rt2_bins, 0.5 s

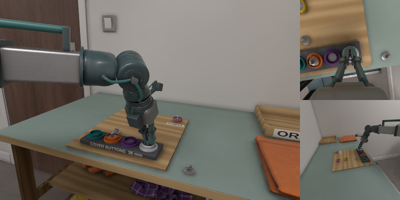R 602 486 53, 6 42 -90, 99 -15 0, 5. Camera 768 -1 320, -31 91 -28, 94 33 3

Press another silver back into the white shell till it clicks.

0 128 128 132 128 128 128 202
